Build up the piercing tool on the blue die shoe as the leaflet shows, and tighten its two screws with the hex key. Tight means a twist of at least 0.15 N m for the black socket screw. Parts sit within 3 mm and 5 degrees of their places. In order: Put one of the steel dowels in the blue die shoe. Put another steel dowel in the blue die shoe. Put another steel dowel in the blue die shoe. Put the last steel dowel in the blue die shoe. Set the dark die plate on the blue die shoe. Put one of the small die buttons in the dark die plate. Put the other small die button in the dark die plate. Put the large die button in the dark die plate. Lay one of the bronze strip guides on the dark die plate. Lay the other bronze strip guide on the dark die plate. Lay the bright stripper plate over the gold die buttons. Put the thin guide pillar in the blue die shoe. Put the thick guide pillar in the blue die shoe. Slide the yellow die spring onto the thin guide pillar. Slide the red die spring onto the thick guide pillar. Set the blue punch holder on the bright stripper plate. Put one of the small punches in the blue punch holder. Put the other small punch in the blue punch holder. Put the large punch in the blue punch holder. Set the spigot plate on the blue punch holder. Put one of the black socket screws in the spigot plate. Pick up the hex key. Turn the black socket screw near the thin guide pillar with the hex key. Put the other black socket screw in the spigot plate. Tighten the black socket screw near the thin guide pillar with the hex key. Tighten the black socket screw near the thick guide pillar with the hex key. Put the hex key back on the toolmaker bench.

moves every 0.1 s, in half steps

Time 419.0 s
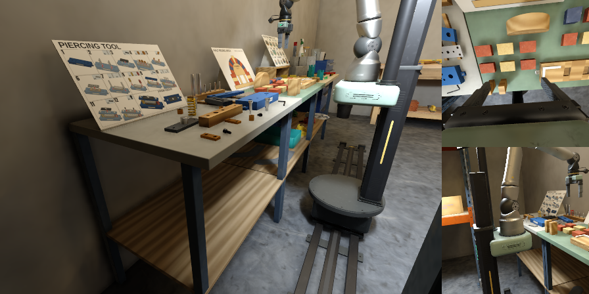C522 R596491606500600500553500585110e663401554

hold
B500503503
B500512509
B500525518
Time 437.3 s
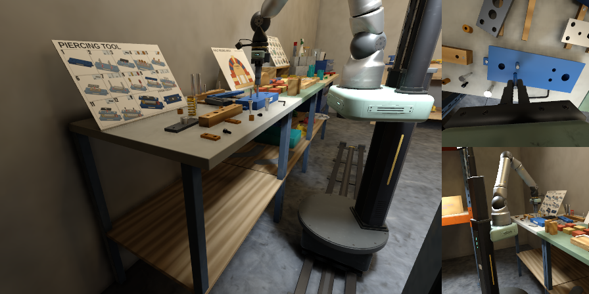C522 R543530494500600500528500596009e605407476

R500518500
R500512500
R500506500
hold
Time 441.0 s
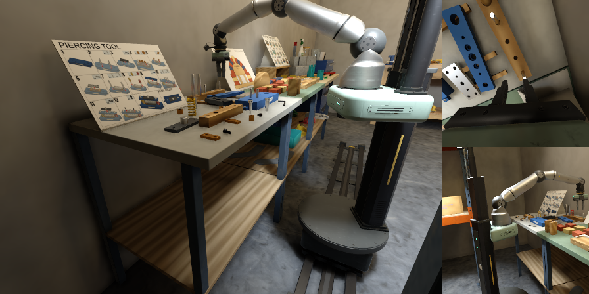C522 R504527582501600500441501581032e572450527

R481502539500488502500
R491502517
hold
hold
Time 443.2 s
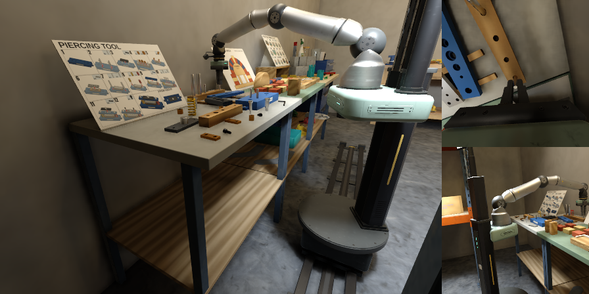C522 R501538587500600500437500577009e570460532

hold
hold
R500480500500500500504
R500458498
R508446491
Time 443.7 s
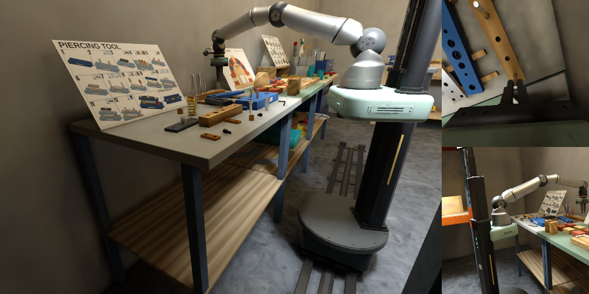C522 R501532587500600500437500577009e570459531

R518450477
R536466451
R552486428e531400436
R563494415
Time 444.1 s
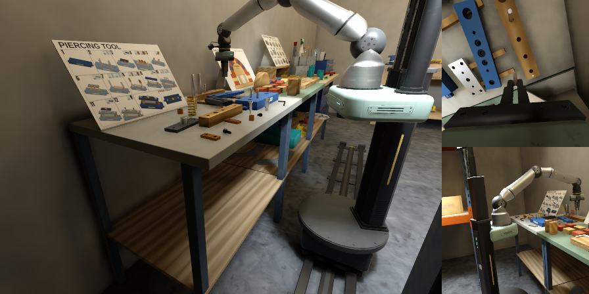C522 R510526575499600501437499577009e576441522

R568494410
R572494408
R570494408
R568494408
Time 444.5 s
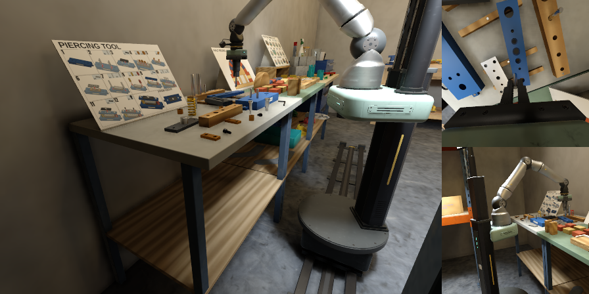C522 R526525554499600501437499577009e587422508

R568496408
R570496408
R570494410
R568498410
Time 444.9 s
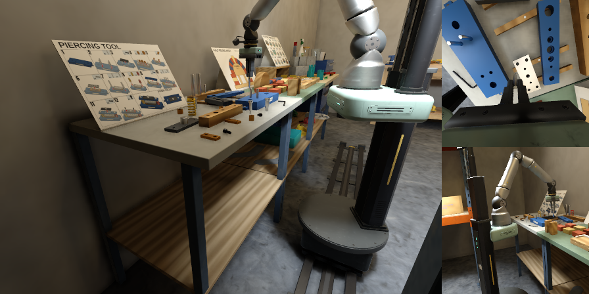C522 R541524534500600501437499577009e600411498

R565506411
R550516433
R531522460
R513518482
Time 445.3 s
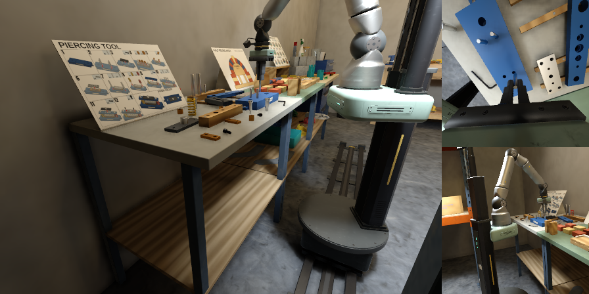C522 R551528521500600501437500577009e609406492

R503508492
R500502498
hold
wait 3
R500508500
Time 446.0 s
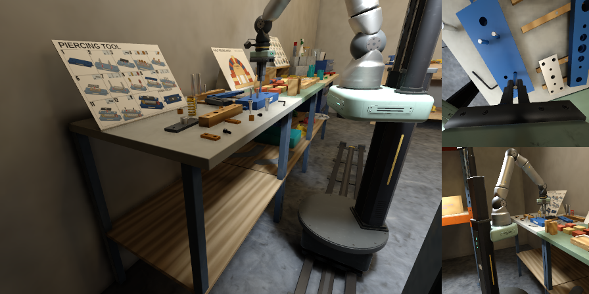C522 R551528521500600500437500577009e608406492

R500516502
R500518502
R500514500
hold
